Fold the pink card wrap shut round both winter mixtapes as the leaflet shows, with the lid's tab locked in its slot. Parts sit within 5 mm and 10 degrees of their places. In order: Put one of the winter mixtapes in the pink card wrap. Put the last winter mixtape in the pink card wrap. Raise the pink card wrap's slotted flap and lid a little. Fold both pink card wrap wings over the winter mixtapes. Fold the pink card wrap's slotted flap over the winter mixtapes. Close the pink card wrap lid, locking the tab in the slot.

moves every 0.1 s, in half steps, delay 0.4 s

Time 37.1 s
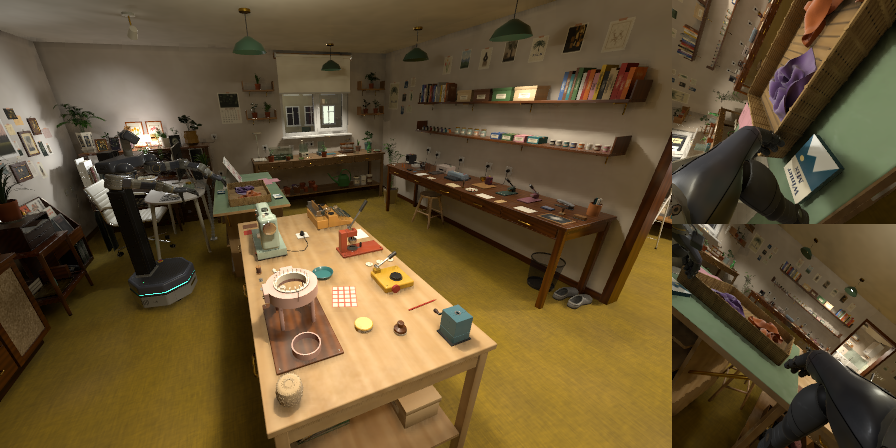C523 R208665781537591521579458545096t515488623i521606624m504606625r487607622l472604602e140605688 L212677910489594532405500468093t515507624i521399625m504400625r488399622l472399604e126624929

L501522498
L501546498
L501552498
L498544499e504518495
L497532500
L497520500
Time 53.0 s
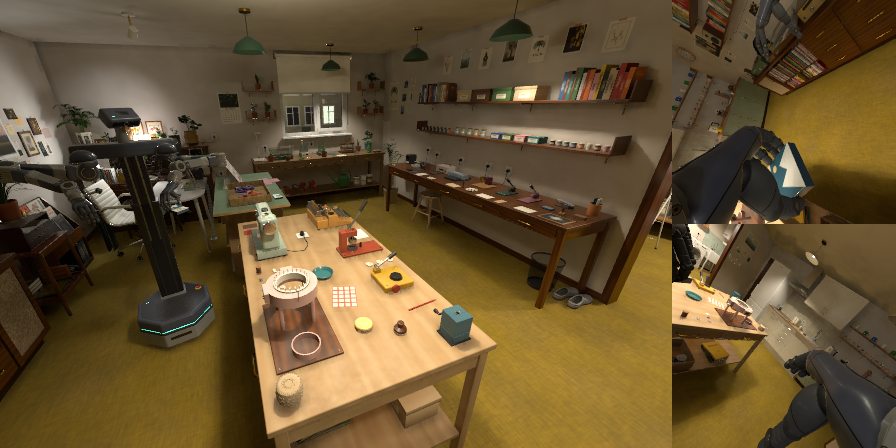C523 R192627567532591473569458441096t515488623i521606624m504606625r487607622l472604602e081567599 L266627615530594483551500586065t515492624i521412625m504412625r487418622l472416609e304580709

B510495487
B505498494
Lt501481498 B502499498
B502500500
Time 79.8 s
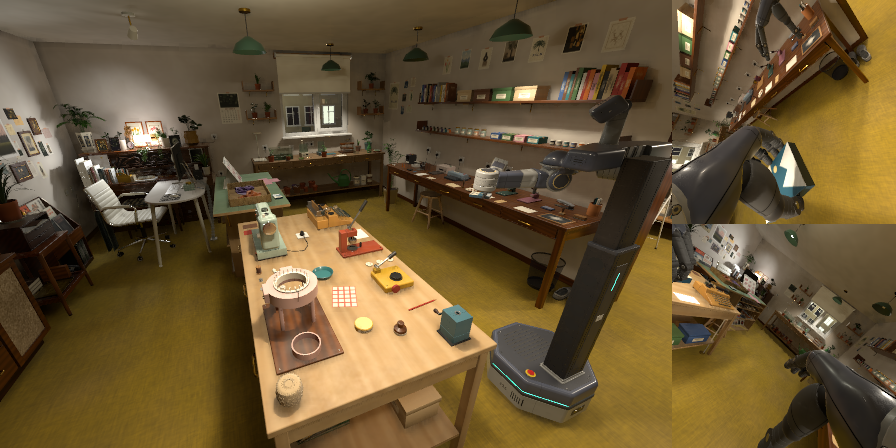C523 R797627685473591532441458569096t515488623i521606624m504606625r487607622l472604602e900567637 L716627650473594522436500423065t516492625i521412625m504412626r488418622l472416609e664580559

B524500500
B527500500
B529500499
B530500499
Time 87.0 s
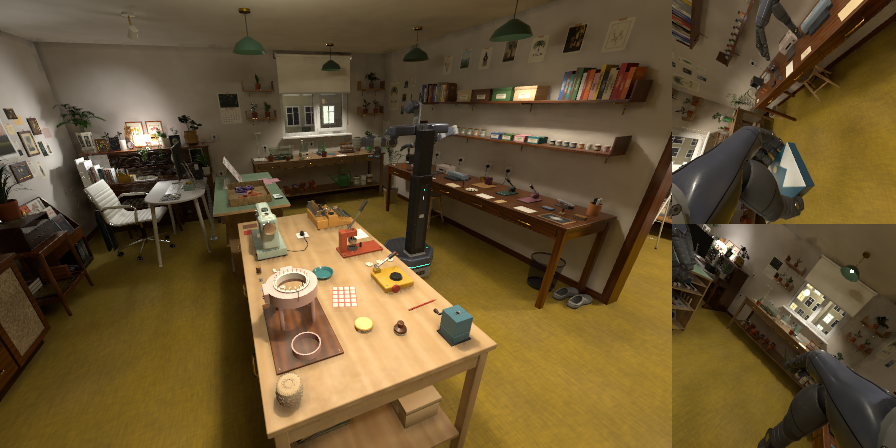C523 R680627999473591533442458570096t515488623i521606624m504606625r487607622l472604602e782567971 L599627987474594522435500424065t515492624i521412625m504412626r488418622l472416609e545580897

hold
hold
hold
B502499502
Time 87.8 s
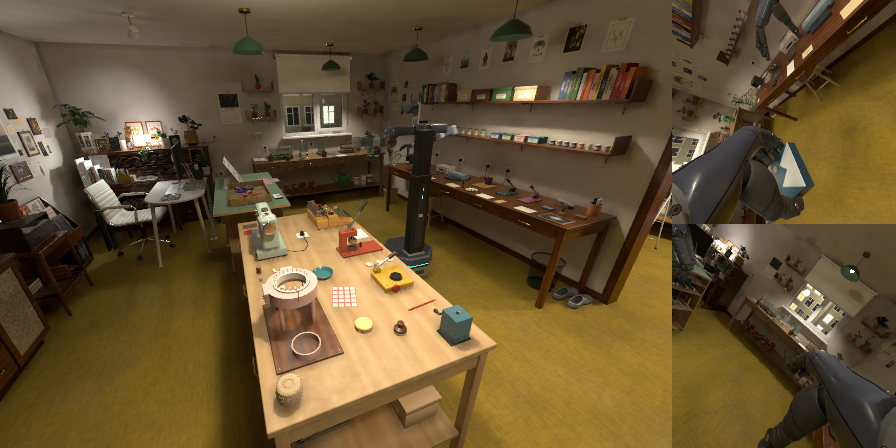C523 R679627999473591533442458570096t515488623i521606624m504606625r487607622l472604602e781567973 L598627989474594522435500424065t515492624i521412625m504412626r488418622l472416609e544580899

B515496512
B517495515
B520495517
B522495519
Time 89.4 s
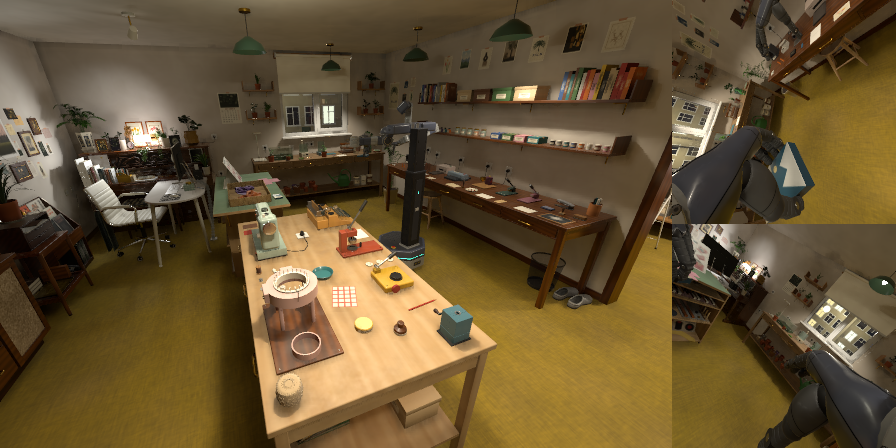C523 R641627999466591525428458554096t515488623i521606624m504606625r487607622l472604602e751567999 L571627999469594516455500411065t516492624i521412625m504412626r488418622l472416609e539580910

B550488541
B551488543
B552488544
B554488545
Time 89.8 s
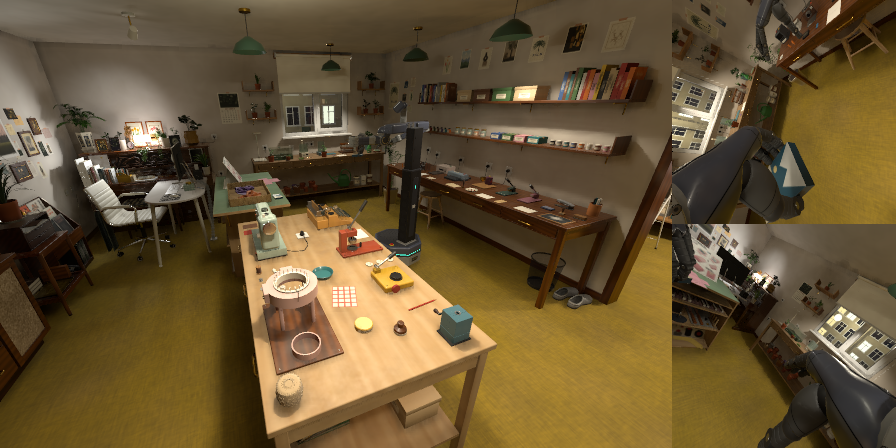C523 R620627999463591521422458546096t515488623i521606624m504606625r487607622l472604602e730567999 L556627999468594512465500406065t516492624i521412625m504412626r488418622l472416609e536580914

B555487546
B556487547
B557487548
B559487549
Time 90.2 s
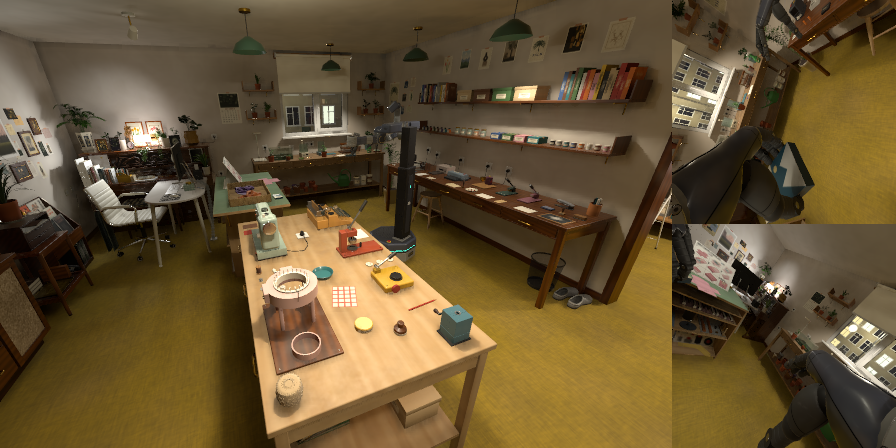C523 R593627999461591516416458535096t515488623i521606624m504606625r487607622l472604602e703567999 L538627999466594507478500402065t516492624i521412625m504412626r488418622l472416609e532580919

B560486550
B560486551
B560486551
B561486551
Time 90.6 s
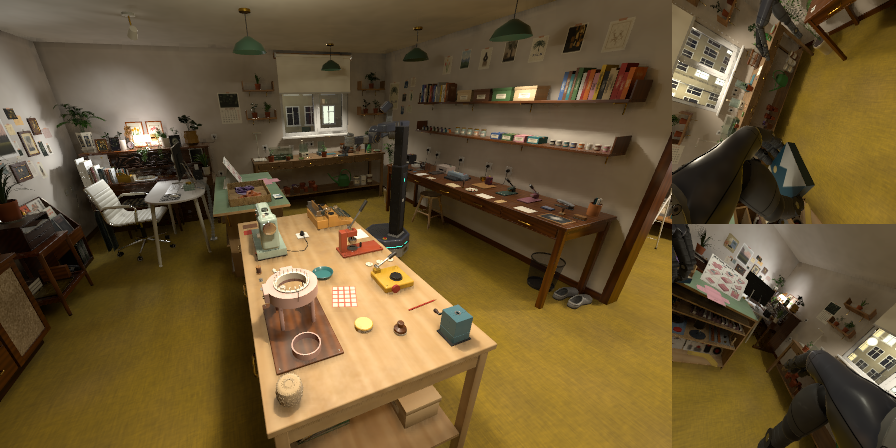C523 R562627999459591510412458522096t515488623i521606624m504606625r487607622l472604602e669567999 L517627999466594502493500400065t516492624i521412625m504412626r488418622l472416609e527580923

B562486552
B563486552
B563486552
B563486552
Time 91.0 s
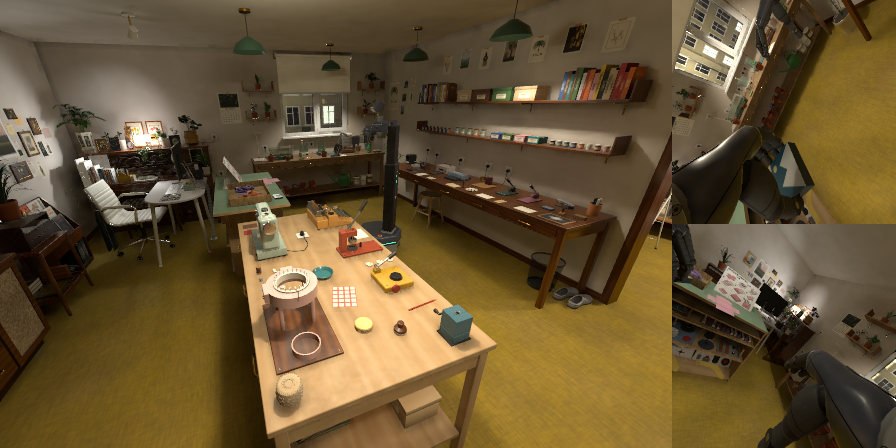C523 R527627999458591504410458508096t515488623i521606624m504606625r487607622l472604602e629567999 L494627999466594497509500400065t516492624i521412625m504412626r488418622l472416609e520580927

B562486553
B562486553
B562486552
B562486551
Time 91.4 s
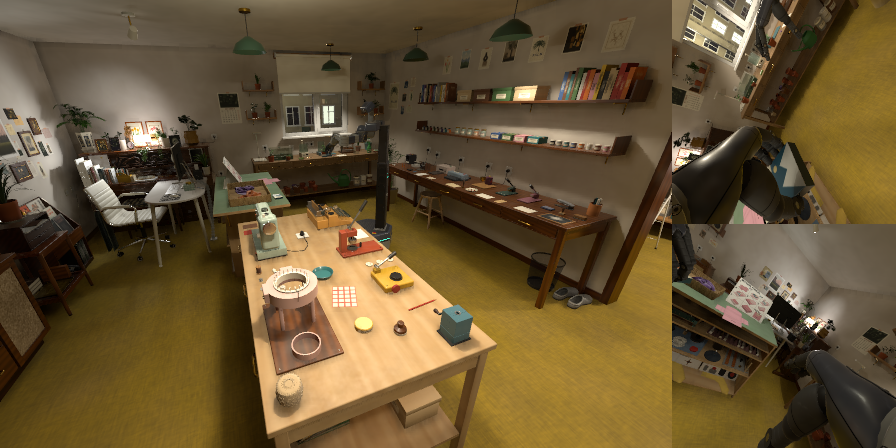C523 R490627999458591497410458493096t515488623i521606624m504606625r487607622l472604602e584567999 L471627999467594491525500403065t516492624i521412625m504412626r488418622l472416609e513580930

B562486552
B562486552
B561486551
B559486550
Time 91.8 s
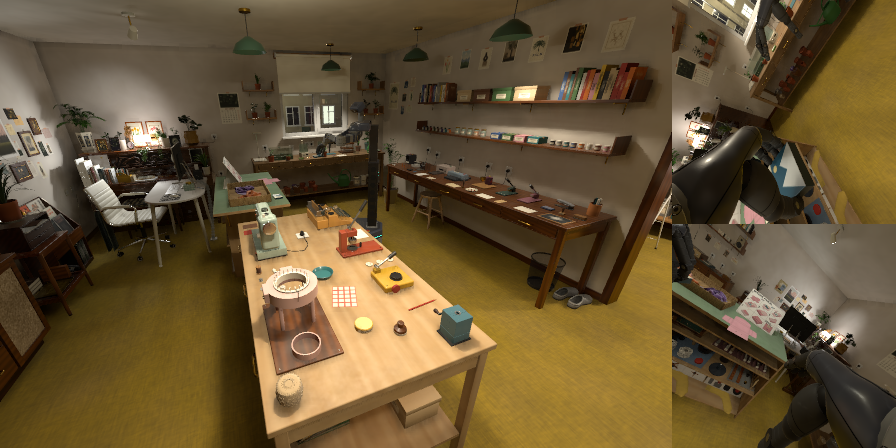C523 R454627999459591490412458478096t515488623i521606624m504606625r487607622l472604602e538567999 L449627999468594486540500408065t516492624i521412625m504412626r488418622l472416609e506580931

B558487549
B558487548
B557487547
B556487547
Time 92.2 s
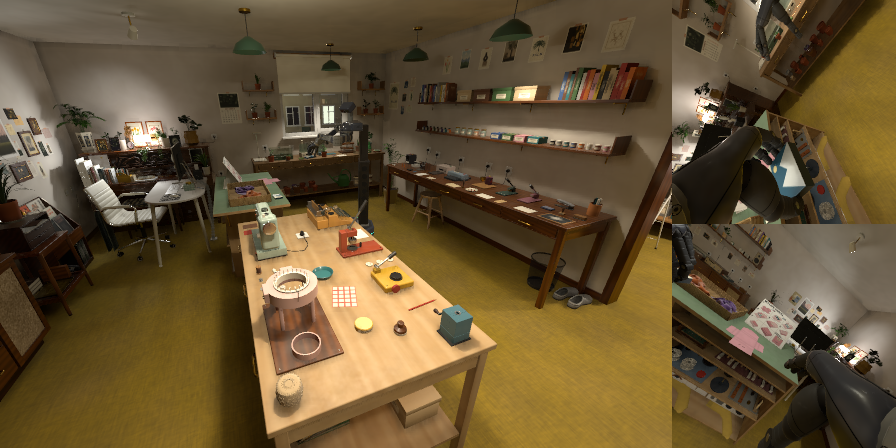C523 R419627999461591483417458465096t515488623i521606624m504606625r487607622l472604602e491567999 L428627999471594481554500416065t516492624i521412625m504412626r488418622l472416609e499580931

B555487546
B553487545
B551488543
B550488542
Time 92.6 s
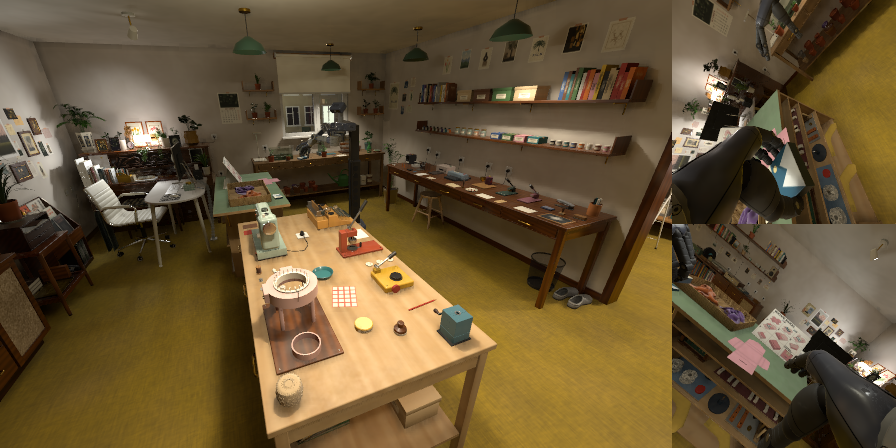C523 R388627999464591478423458453096t515488623i521606624m504606625r487607622l472604602e447567999 L411627997474594477566500425065t516492624i521412625m504412626r488418622l472416609e492580931

B549488541
B547489539
B545490538
B543490536
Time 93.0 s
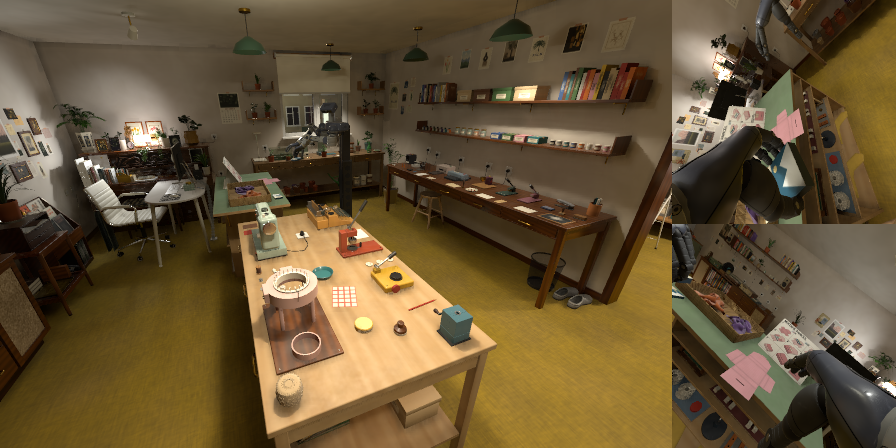C523 R362627999467591473430458442096t515488623i521606624m504606625r487607622l472604602e409567999 L396627984478594474576500435065t516492624i521412625m504412626r488418622l472416609e486580929

B542490535
B540490533
B537490531
B535491529
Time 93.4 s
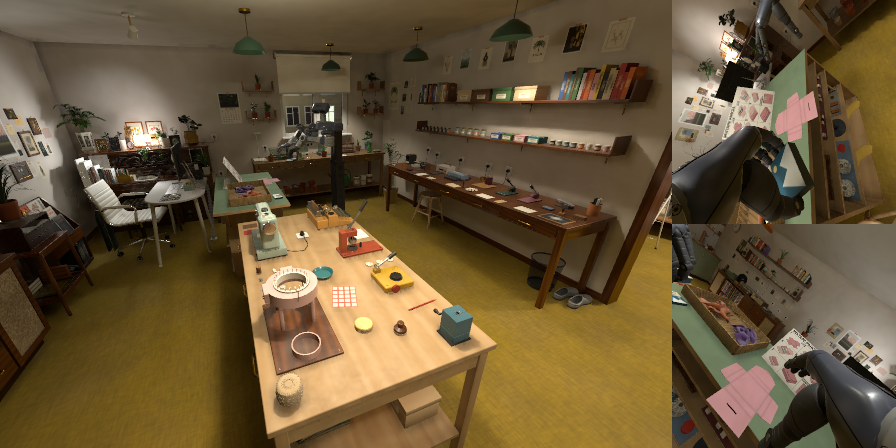C523 R342627999471591469437458434096t515488623i521606624m504606625r487607622l472604602e376567999 L385627970481594471583500445065t516492624i521412625m504412626r488418622l472416609e481580927

B533492528
B530493526
B528493524
B526493522
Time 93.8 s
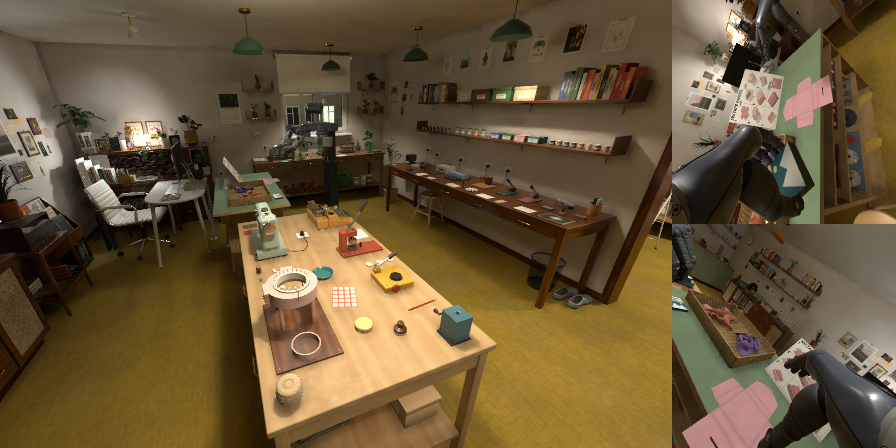C523 R326627999474591467444458428096t515488623i521606624m504606625r487607622l472604602e350567999 L377627958484594470588500453065t516492624i521412625m504412626r488418622l472416609e477580925

B524494520
B521494518
B519495516
B516496514
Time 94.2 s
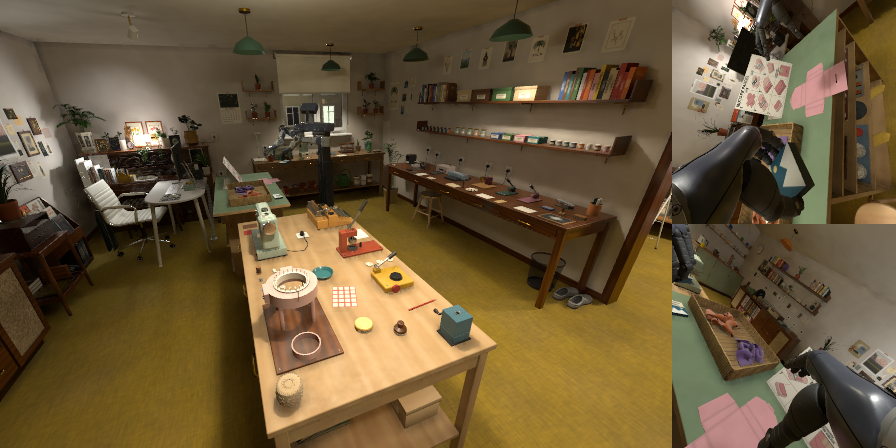C523 R316627999477591465450458424096t515488623i521606624m504606625r487607622l472604602e332567999 L372627948486594468592500460065t516492624i521412625m504412626r488418622l472416609e474580923

B513497511
B511497509
B509497507
B506498505
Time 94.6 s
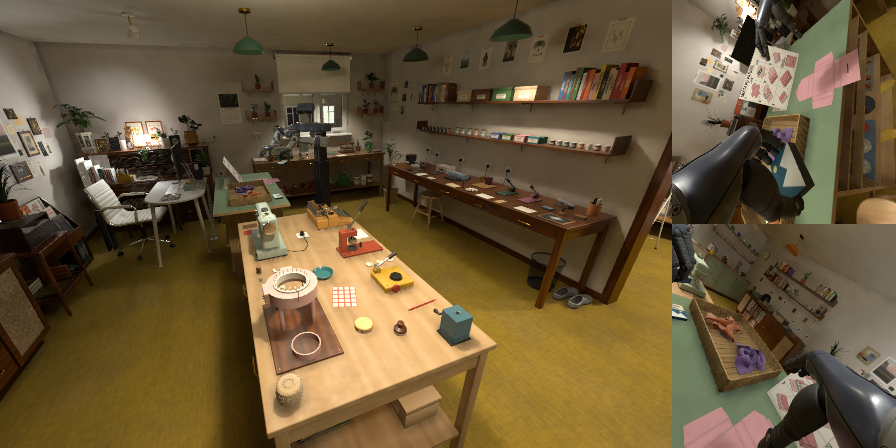C523 R309627999479591463454458422096t515488623i521606624m504606625r487607622l472604602e320567999 L369627941488594468594500465065t516492624i521412625m504412626r488418622l472416609e472580922

B503499503
hold
hold
hold
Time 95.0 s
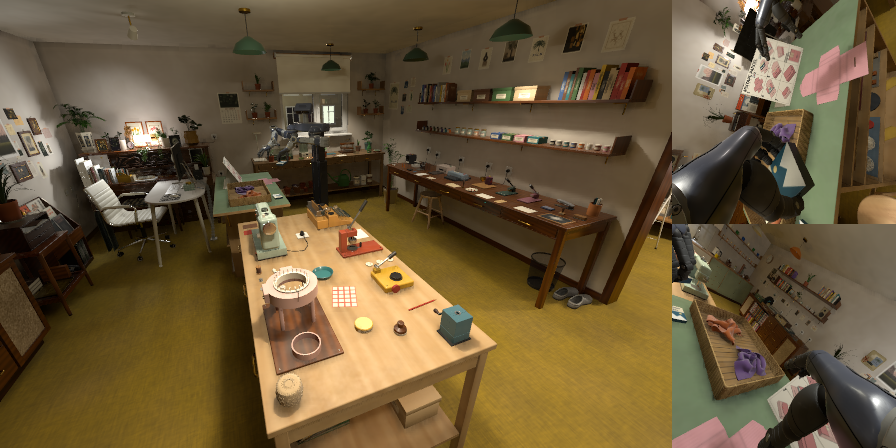C523 R306627999480591463456458420096t515488623i521606624m504606625r487607622l472604602e314567999 L367627937489594467595500468065t516492624i521412625m504412626r488418622l472416609e471580921

hold
hold
Re499508502
Re501530508
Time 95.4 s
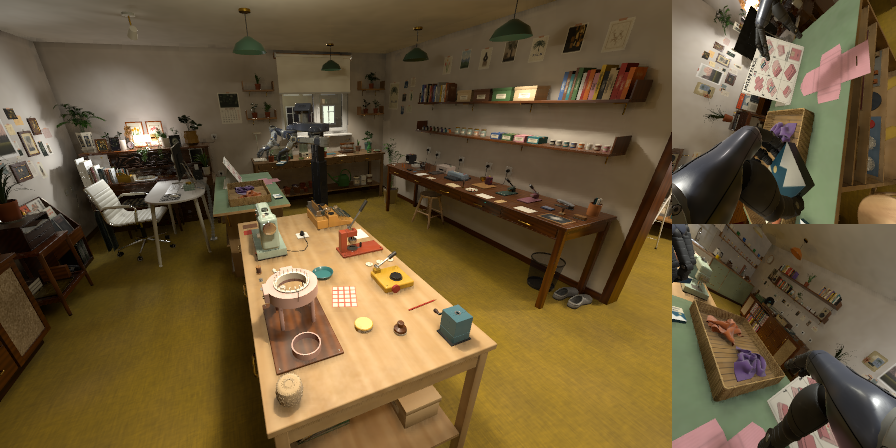C523 R306627999480591463457458420096t515488623i521606624m504606625r487607622l472604602e314567999 L367627937489594467595500468065t516492624i521412625m504412626r488418622l472416609e471580921

Re504552514
Re505560515
Re507556511
Re508560509 L500498503
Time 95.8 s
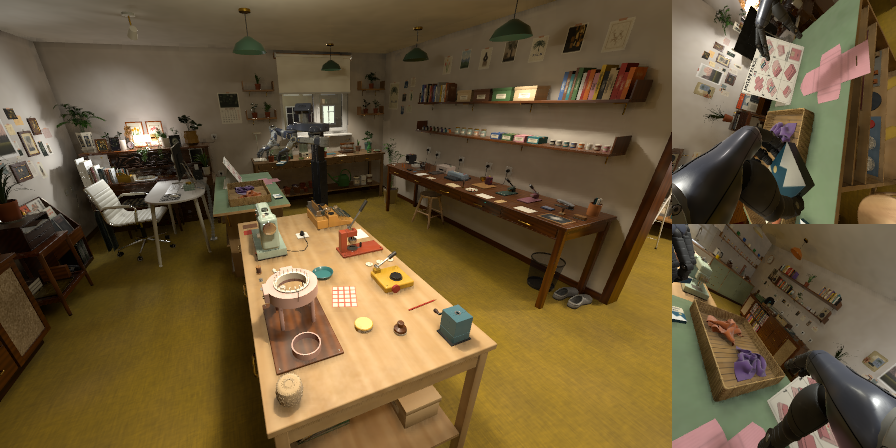C523 R305627999480591463457458420096t515488623i521606624m504606625r487607622l472604602e314570999 L367627937489594467595500468065t516492624i521412625m504412626r488418622l472416609e471580921

R482486503e506518508 L480516530500508500500
R456468505e503452505 L447538571500518500500
R439456506e504418501 L428550591500524500500
R435454505e507410495 L424552595500526500500
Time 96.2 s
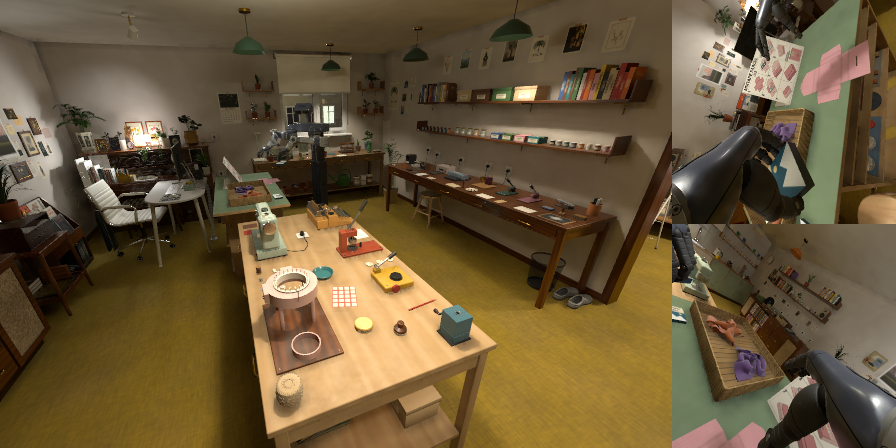C523 R306627999480591463457458420096t515488623i521606624m504606625r487607622l472604602e316583999 L367627937489594467595500468065t516492624i521412625m504412626r488418622l472416609e471580921

R456466505 L425550597499526502500
R486484504 L427550598499526502500
L430552598502526501500
R504498501 L428552596502526501500e389534528
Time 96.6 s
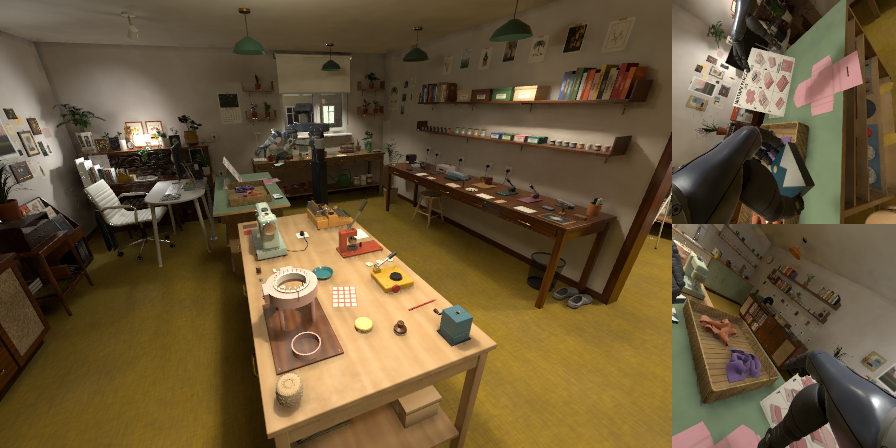C523 R295620999480591463457458420096t515488623i521606624m504606625r487607622l472604602e317568999 L355636952485594469589500455065t516492624i521412625m504412626r488418622l472416609e449585916

L426550595500526503500e391526538
L426550595500526503500e396528548
L426552595500526500500e402530556
L426552592500526500500e406522564
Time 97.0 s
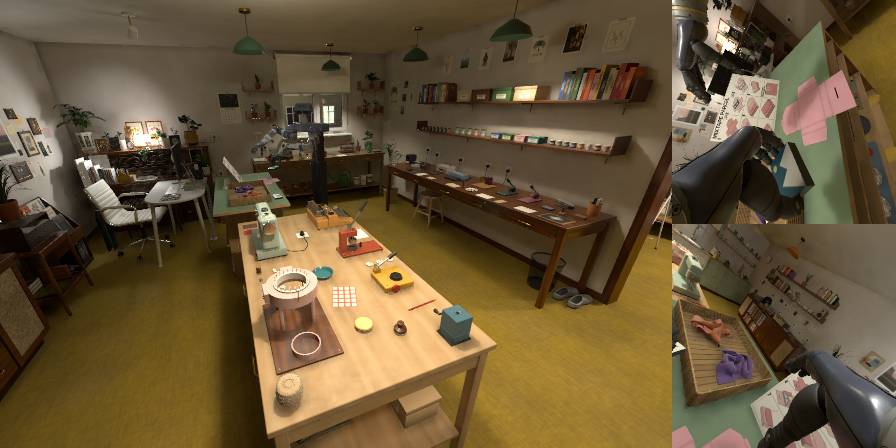C523 R291617999480591463457458420096t515488623i521606624m504606625r487607622l472604602e318565999 L338648974480594473579500438065t516492624i521412625m504412626r488418622l472416609e423594920

L426550592500526503500e412520572
L426550592502526504500e420522581
L429550589503526503500e430526588
L434550583502526501500e439530595
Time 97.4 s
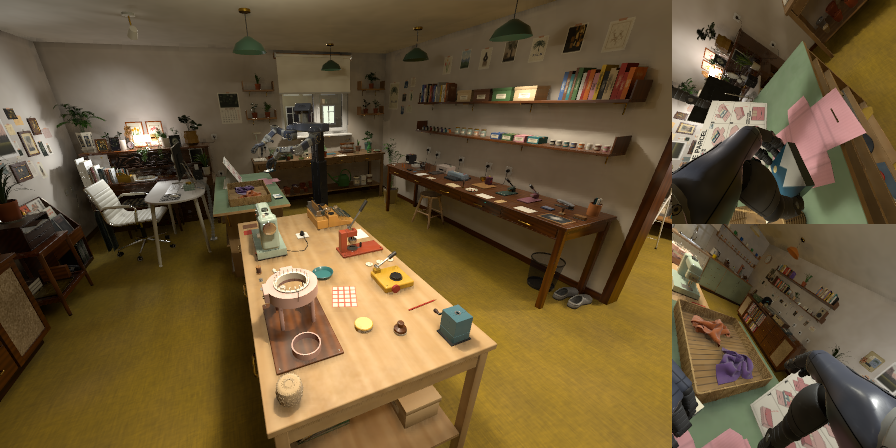C523 R291617999480591463457458420096t515488623i521606624m504606625r487607622l472604602e318565999 L321660995475594477565499424065t516492624i521412625m504412626r488418622l472416609e400599932

L452554559500518503500e461536580
L475558529e485536551
L493542508e499526526
L501514498
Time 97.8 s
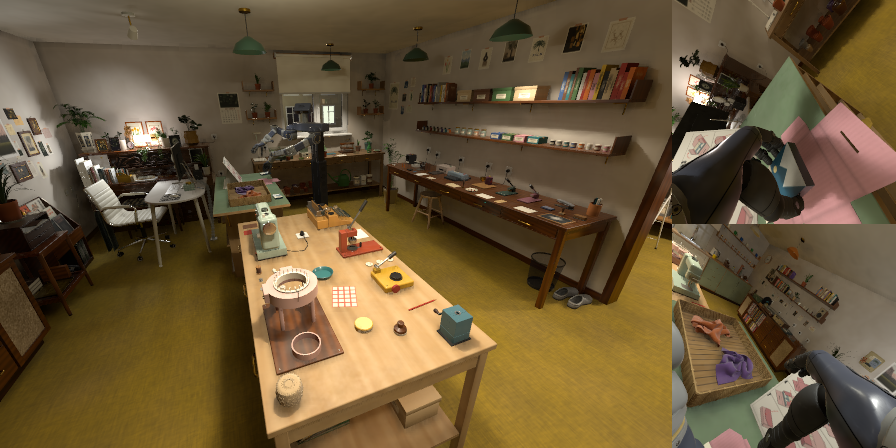C523 R291617999480591463457458420096t515488623i521606624m504606625r487607622l472604602e318565999 L304672999471594483548499413065t516492624i521412625m504412626r488418622l472416609e384605952

hold
hold
hold
hold
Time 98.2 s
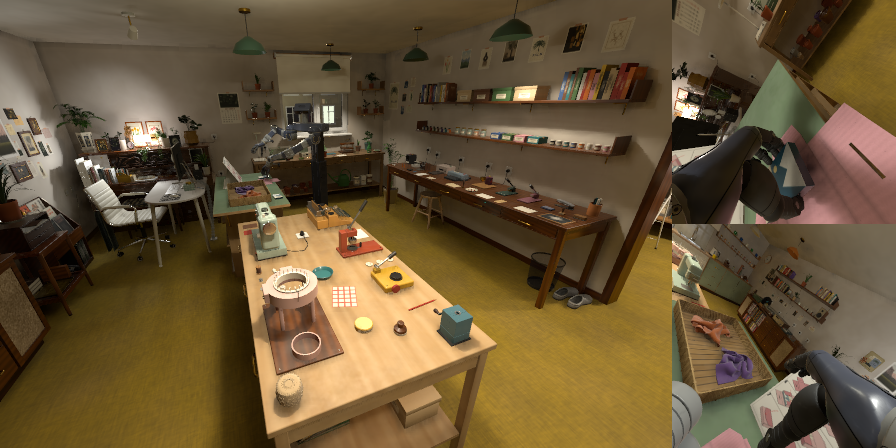C523 R291617999480591463457458420096t515488623i521606624m504606625r487607622l472604602e317565999 L299682999470594485544499410065t516492624i521412625m504412626r488418622l472416609e382610959

hold
R506498500
L503496500
L503496500
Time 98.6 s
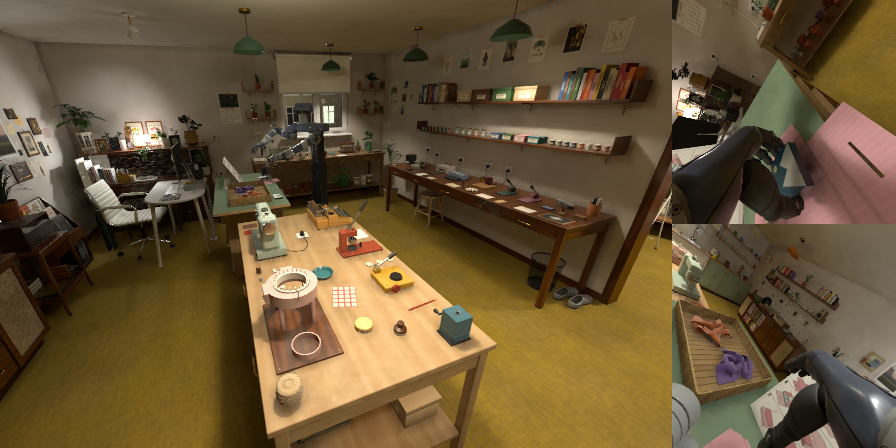C523 R291617999480591463457458420096t515488623i521606624m504606625r487607622l472604602e318565999 L299682999469594485544500410065t516492624i521412625m504412626r488418622l472416609e382610959

hold
hold
L503514500
L503530500
L503530500
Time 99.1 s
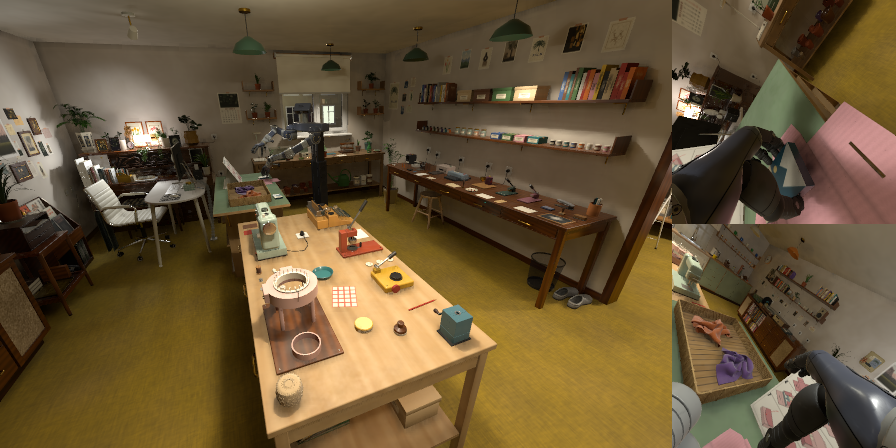C523 R291617999480591463457458420096t515488623i521606624m504606625r487607622l472604602e318565999 L299682999469594485544500410065t516492624i521412625m504412626r488418622l472416609e382610959

L503522500
L503514500
L504506501
hold
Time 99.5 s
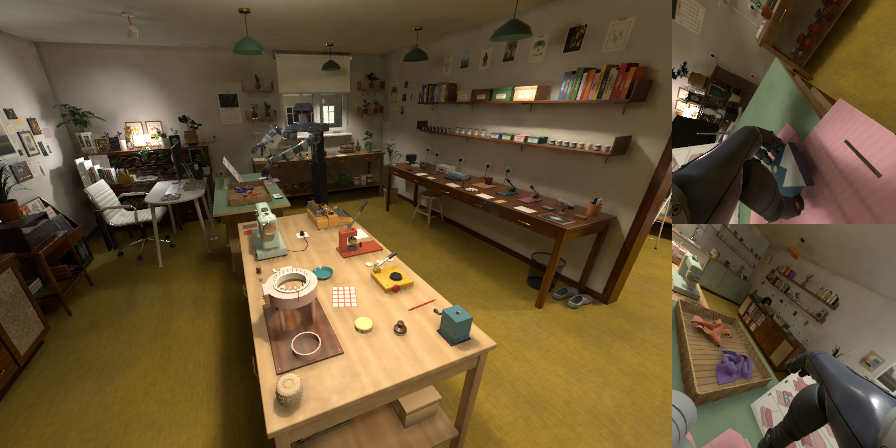C523 R291617999480591463457458420096t515488623i521606624m504606625r487607622l472604602e318565999 L299687999469594485544500410065t516492624i521412625m504412626r488418622l472416609e383613961

L504500498
hold
hold
Lt500491500i500505500m500504500
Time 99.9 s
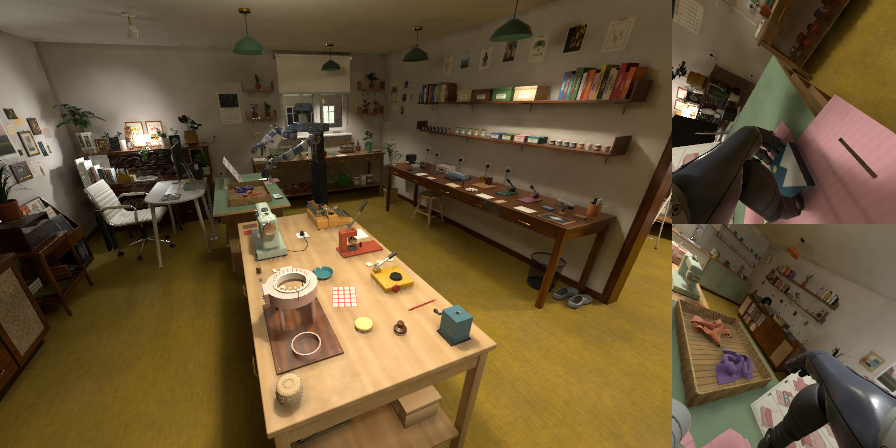C523 R291617999480591463457458420096t515488623i521606624m504606625r487607622l472604602e318565999 L299689999469594485544500410065t516492624i521412625m504412626r488418622l472416609e383614962

Lt500501500i500501500m500501500r500501500
Lt500502500i500498500m500498500r500498500l500498500
Lt500502500i500497500m500497500r500496500l500497500
Lt500503500i500496500m500496500r500495500l500495500
Lt500508500i500492500m500493500r500491500l500491498
Lt500509500i500489500m500493500r500487500l500490497
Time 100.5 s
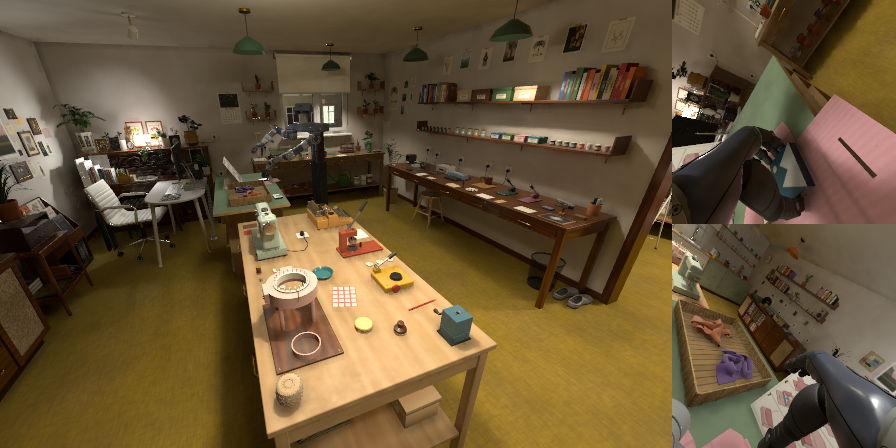C523 R291617999480591463457458420096t515488623i521606624m504606625r487607622l472604602e318565999 L299689999469594485544500410068t516495624i521412625m504412626r488418621l472416609e383614962

Li500490499l500492497
Lt500502500i500497500r500494500
Li500503500
hold
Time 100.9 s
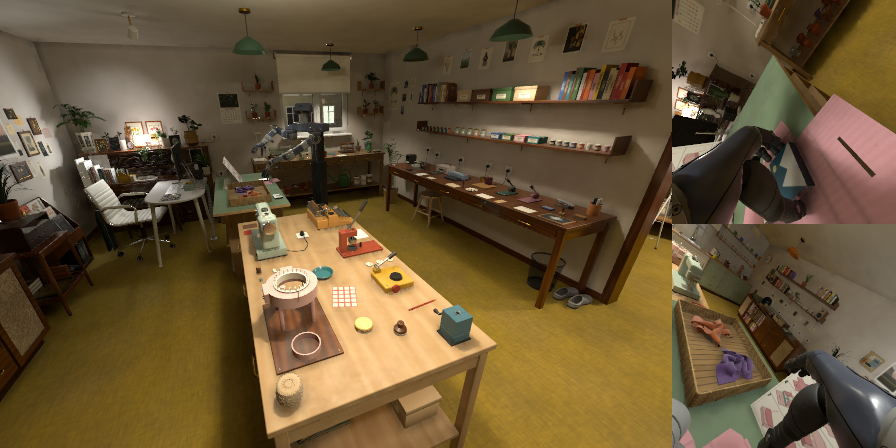C523 R291617999480591463457458420096t515488623i521606624m504606625r487607622l472604602e318565999 L299689999469594485544500410083t515502624i521403626m504404626r488408622l472406608e383614962

hold
L503478500
L505444497e494468476
L512434476503492500500e502458454
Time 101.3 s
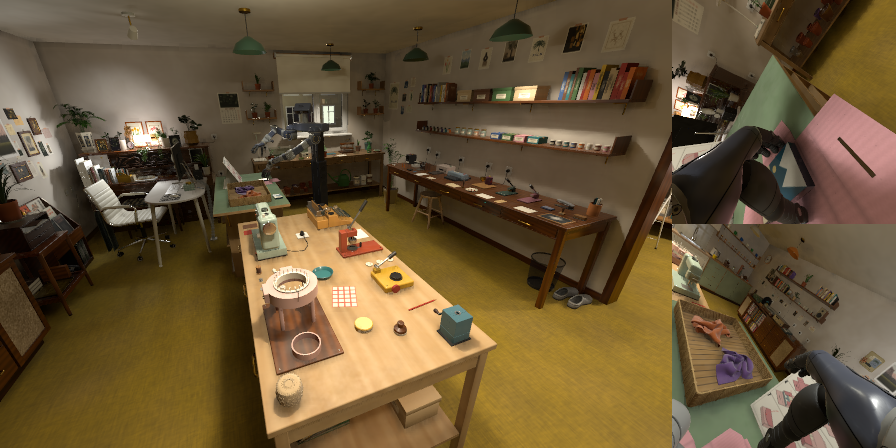C523 R291617999480591463457458420096t515488623i521606624m504606625r487607622l472604602e318565999 L299689999469594485544500410086t515504624i521402625m504403626r487402622l472402606e383614962

L526448446509476502500e526472433
L537470413512460505500e555496418
L548488391515450505500
L553496382515446505500
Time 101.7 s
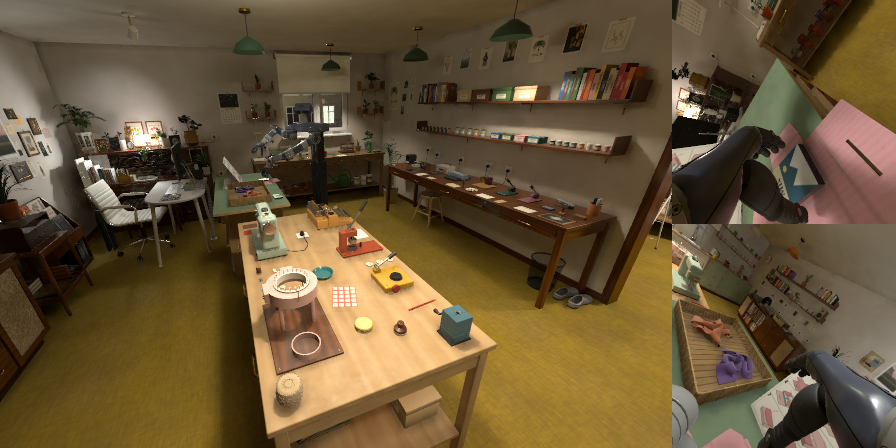C523 R291617999480591463457458420096t515488623i521606624m504606625r487607622l472604602e318565999 L299680999469594485546501411086t515504624i521403625m504403626r487402622l472402606e383609956

L552494381515446505500
R503498503 L550494380516446506500
R503498503 L550496380516444506500
L550498380515444505500e608552500
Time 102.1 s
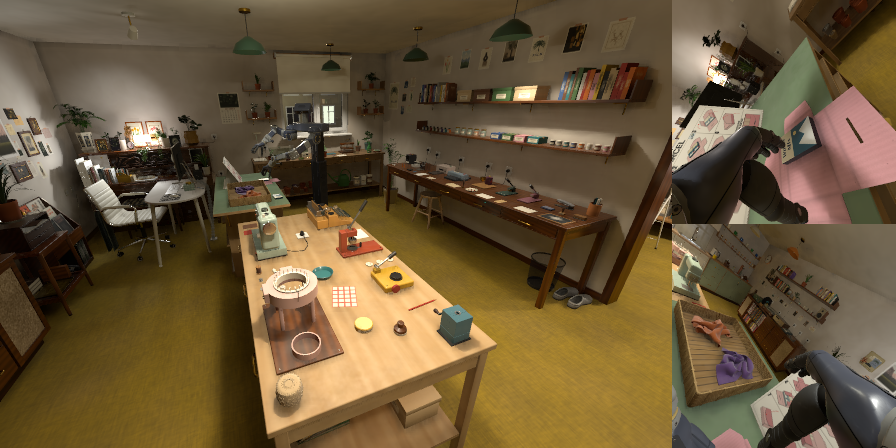C523 R292617999480591463457458420096t515488623i521606624m504606625r487607622l472604602e318565999 L309676997471594484573511433086t515504624i521403625m504403626r487402622l472402606e401613938

L550498377515444505500e598542508
L552498378515446505500
L552498378515446505500
L552498378515446505500
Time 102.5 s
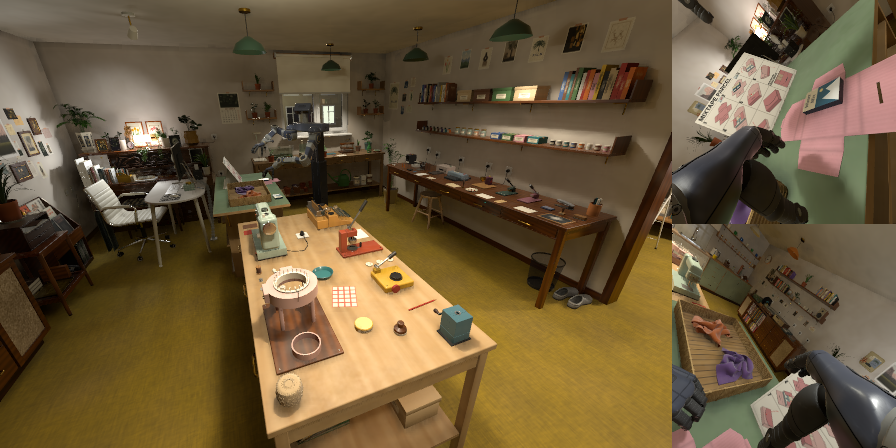C523 R292617999480591463457458420096t515488623i521606624m504606625r487607622l472604602e318565999 L320675970473595484593521471086t515504624i521403625m504403626r487402622l472402606e427627934

L552498378515446505500e550524527
L552496378513448503500e536514520
L550498380513450500500e524508512
L549496379505464494500e515488489
